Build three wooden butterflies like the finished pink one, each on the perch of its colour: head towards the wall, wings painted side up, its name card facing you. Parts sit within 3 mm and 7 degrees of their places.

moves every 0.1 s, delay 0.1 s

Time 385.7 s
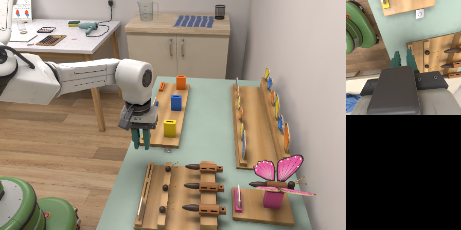C535 R475645412500600500599500488020e419555358

R503500444500499500500
R503500445
R503502446499499500500
R502504448
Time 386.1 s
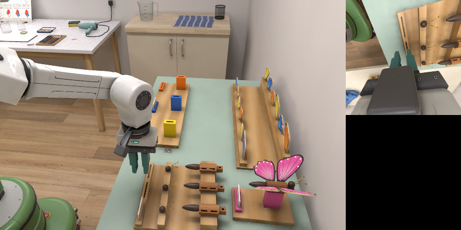C535 R476645387500600500599500489020e410545354

R502506456500499500500
R502508466
R501510478e501500500
R500510489
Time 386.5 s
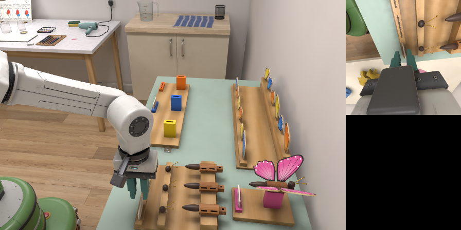C535 R477648370500600500600500490020e407543353

R500506496
R500502499
hold
hold
R500504500
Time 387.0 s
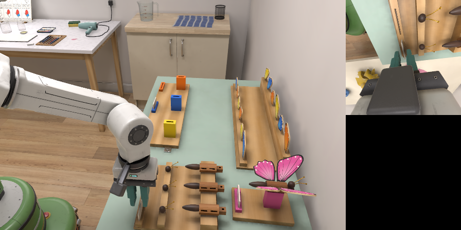C535 R477651368500600500600500490020e407543353

R500509500
R500513501500499499500
R500514501
R500512500
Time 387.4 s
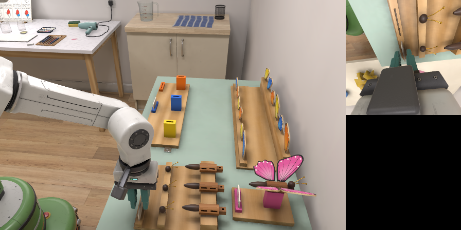C535 R477654368500600500600500491020e408546353

R500508500
R500504500
hold
R500500500
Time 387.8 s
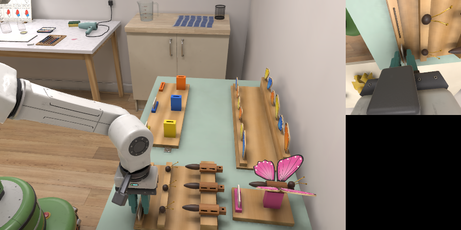C535 R477658368501600500600499491020e408549354

R500500500500500500480
hold
hold
hold
hold
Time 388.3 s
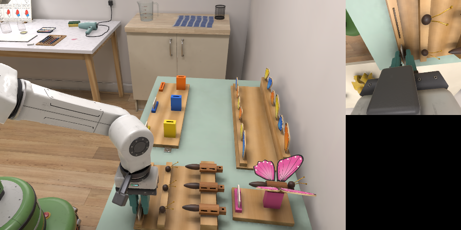C535 R477658368501600500600499491012e408549354

hold
R500499500
R500498500
R500496500
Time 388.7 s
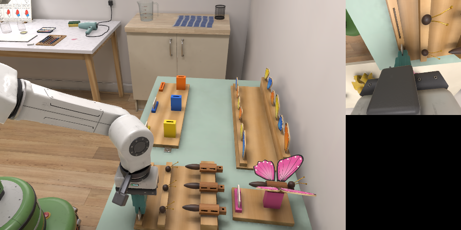C535 R477658368501600500600499491002e408549354

R499490500
R499485499
R500489500
R501496501
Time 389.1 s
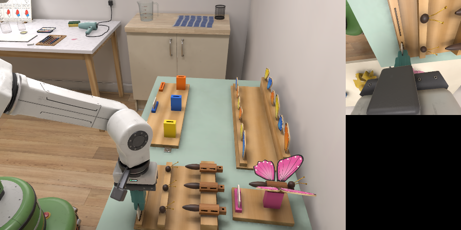C535 R477654368501600500600499491002e407546353

hold
hold
R500494504
R500489511
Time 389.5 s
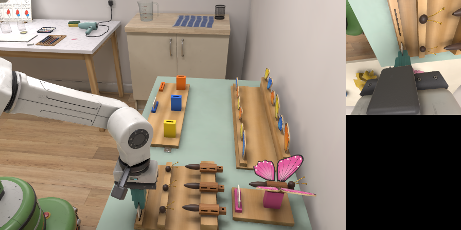C535 R477653368501600500600499491002e407546353

R500487524
R501488538500501501500
R502491548
R503494552e517509505
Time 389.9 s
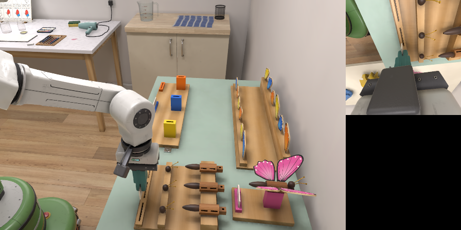C535 R477648381500600500600500491002e408545353

R503496553e520512507
R502498554500501500500e520515508
R501499554
R502499554
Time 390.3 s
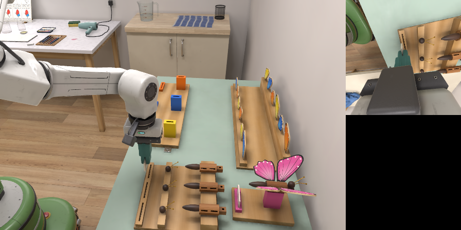C535 R479646404500600500599500490002e416550356

R502499554
R502499554
R502499553
R502499553500501500500
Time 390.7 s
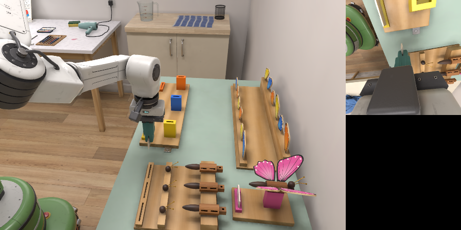C535 R480646427500600500599500490002e428559362

R502499554
R502499554
R502500553
R502499553
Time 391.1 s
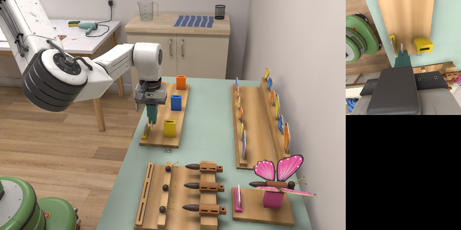C535 R481646451500600499599500489002e442568374

R502499554501501499500
R502499554e528514541
R502499553
R502499553500500500500
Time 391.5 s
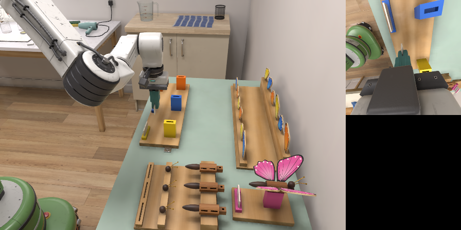C535 R482646474500600500599500488002e455576391

R502499553
R503499554
R502499554
R502499554501501500500e516502550
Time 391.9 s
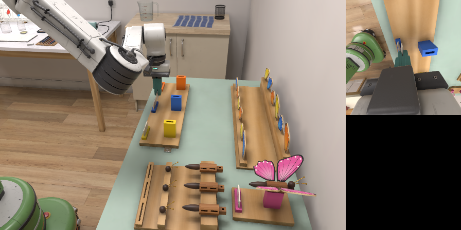C535 R484645497500600499599500488002e464581411

R502500553
R502501552
R501504550
R502506546
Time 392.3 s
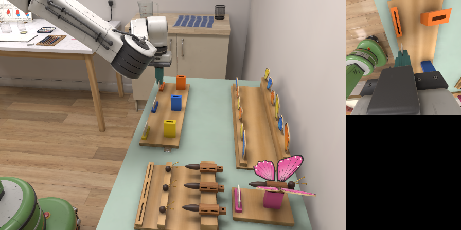C535 R485646520500600500599500487002e470581433

R502510537500501499500e502497538
R501512526
R501512513
R501512504
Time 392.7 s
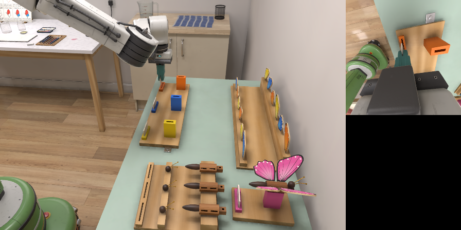C535 R486650534500600499599500486002e472581450

hold
R500502499
R500500499
hold
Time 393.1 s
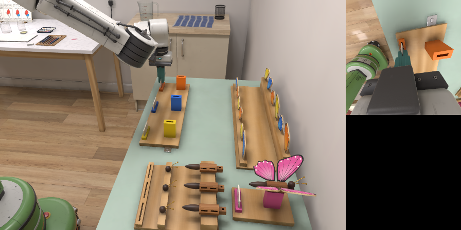C535 R486653535500600500599499486002e471582451

hold
R500501500
R500502500
R500504500
R500505500
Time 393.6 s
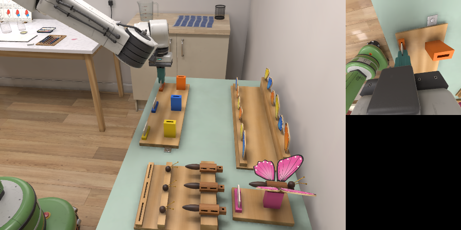C535 R486654535500600499599499486002e470582452

R499505500
R499504500
R499503500
R499503500
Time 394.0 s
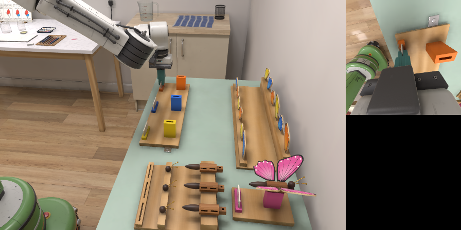C535 R486656535501600500599499486002e470583452

hold
hold
R499501500500500501513
hold
hold
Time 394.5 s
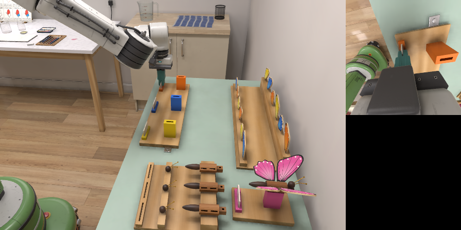C535 R486656535501600500599499486002e470583452

hold
hold
hold
R500498500
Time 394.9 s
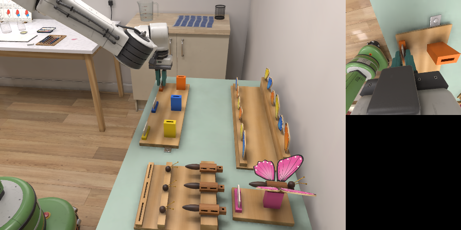C535 R485657535500600499599500486015e469583452

R500492500
R501484499500500500525
R502477495500501500500
R503474490500503500500e508491487
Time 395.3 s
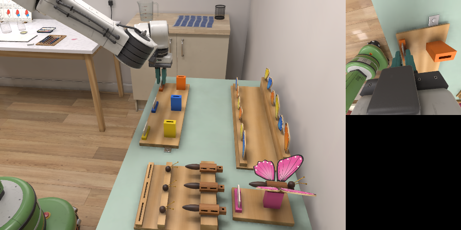C535 R486654535500600499599500486015e470582452

R504479484500505500500
R505487480500507500500
R505493481500506500500
R505496482500506500500
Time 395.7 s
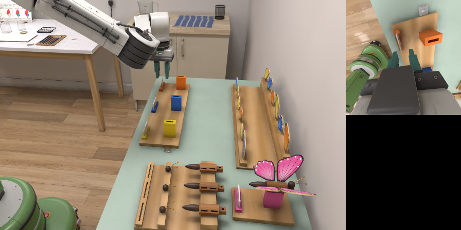C535 R487645528500600500598500479035e472580444

R507497476500508500500
R510496466499511500500
R512495457499514500500e493502463
R514494452500516500500e490502458
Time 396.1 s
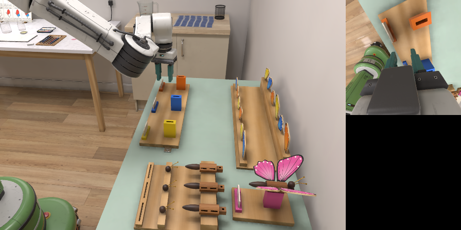C535 R490643517500600500594500467040e470582434

R515494449500516500500e487503457
R514495449500516501500e485503460
R515496449500517500500e484502462
R515496448499517500500
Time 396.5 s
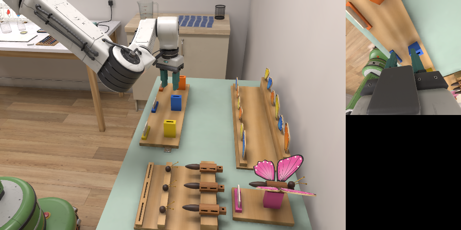C535 R496641496500600500584500445040e465583416

R514497449499517500500
R514497449500516500500
R514498449500516500500e481498471
R515498449500517500500e483497474
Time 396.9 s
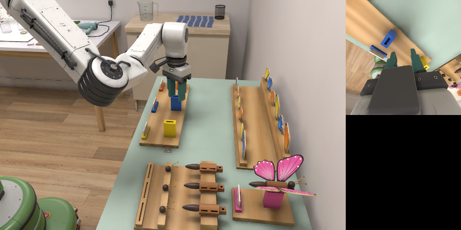C535 R502640473500600500567500426040e456584402

R515499449500517500500e483498477
R515499449500516500500e483498479
R515500449499516500500e484497482
R515501449499517500500e486497484
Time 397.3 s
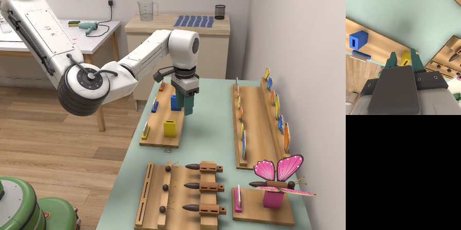C535 R509639451500600500547500412040e448583391

R514501450500517500500e487497485
R514501449500517500500
R515501449500516500500
R515502450500516500500
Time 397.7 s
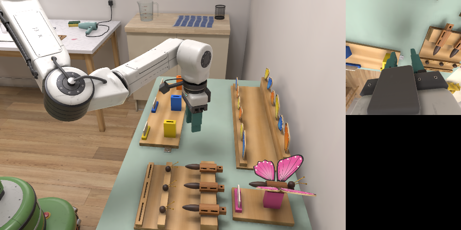C535 R515640429500600500523500403040e441582384

R514503451500516500500e496494492
R513505455500515500500e498494493
R510510463499512500500e499497497
R507514474499508500500
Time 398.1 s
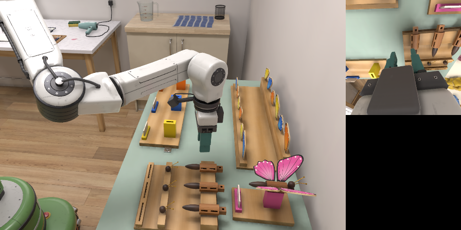C535 R521641408499600501499501400040e439580381

R504514486500504499500
R502512495500502499500
R500507499
hold
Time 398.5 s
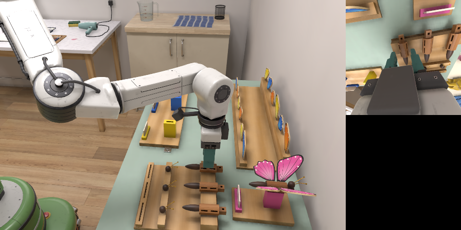C535 R523647400500600500491500400040e439581382

R500500500
hold
R500500500
R500504500
R500508499
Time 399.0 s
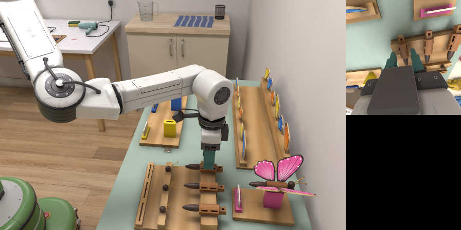C535 R523648400500600500491500400040e439581382

R501512499
R501514499
R500513500
R499509501
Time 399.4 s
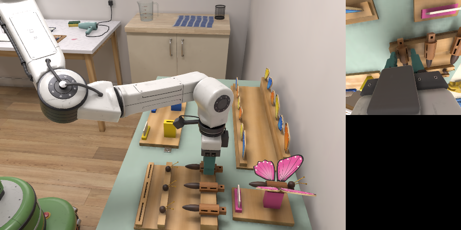C535 R523654400500600500491500400040e440583384

hold
hold
R500499500500500500460
hold
hold
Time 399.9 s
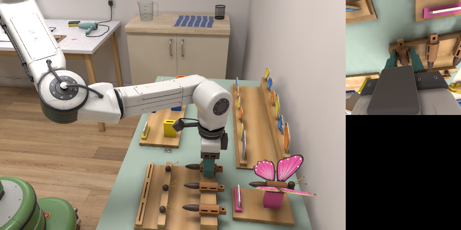C535 R523655400500600500491500400040e439584385

R500500500
hold
hold
hold
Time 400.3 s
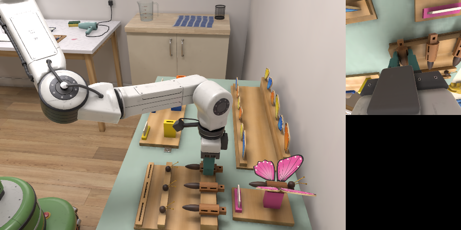C535 R523655400500600500491500400026e440583385

R500498500
R500496500
R500488500
R500482500e500492493
R500486500
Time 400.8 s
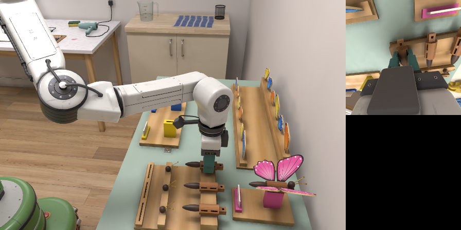C535 R523652400500600500491500400026e439583384

hold
hold
hold
R499494504
R498488511
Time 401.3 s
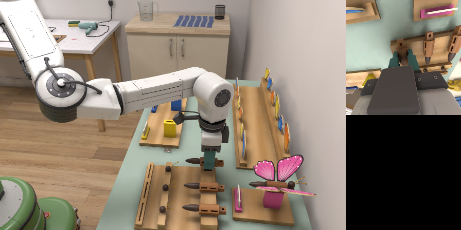C535 R523649400500600500491500400026e440581382

R497485524
R495485538
R494488548500501500500e507505509
R493490551e509505512
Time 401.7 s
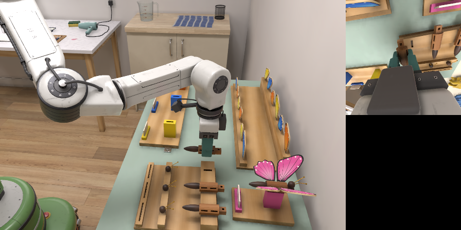C535 R522644410500600500491500400026e440582384

R492493553e511507516
R492494554e512508519
R493495554500501500500e514507521
R493495553e515506523
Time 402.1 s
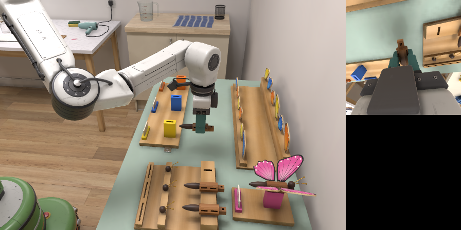C535 R519640433500600500490500400026e445585390

R493496554e515506524
R493496554e516505526
R493496554500501500500e517503527
R492496553e517502529
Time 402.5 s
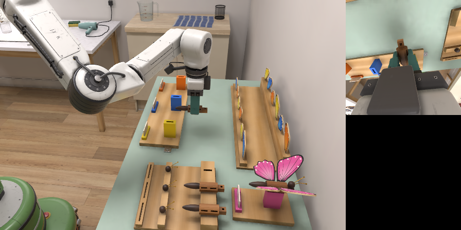C535 R516639456500600500489500401026e452587401

R492495553e517501531
R493495553e517500532
R493495554e517498534
R493495554501501500500e516497535
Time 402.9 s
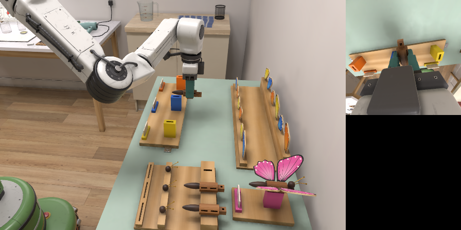C535 R513637479500600499488499401026e460588414

R493496553e515495537
R493496553e514494538
R492497554e513493540
R492498553500501500500e511492542
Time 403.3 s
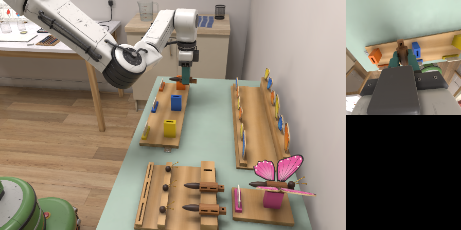C535 R511635503499600500487500401026e467585430

R493500550e508491541
R494503546e505492538
R495507537e502495531
R496510526e499498522
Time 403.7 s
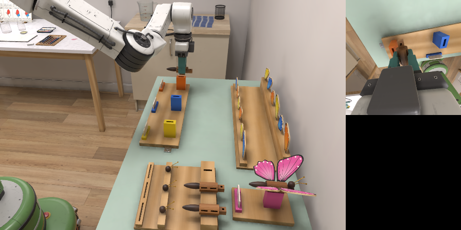C535 R508635525499600499486499401026e471582448

R498512514e497501512
R500511504e497502504
R500507500
hold
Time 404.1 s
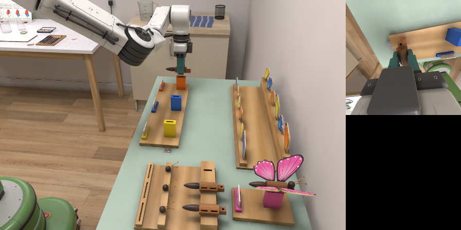C535 R507640532499600500486500401026e470581455

hold
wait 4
R500499499
hold
hold
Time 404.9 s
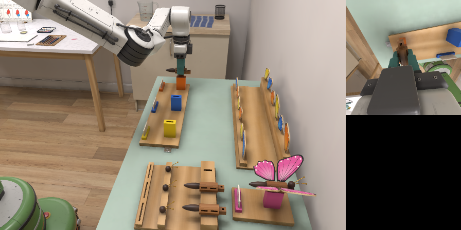C535 R507641532499600500486500401026e470582455

hold
R500501500
R500503500
R500505500
R500506500
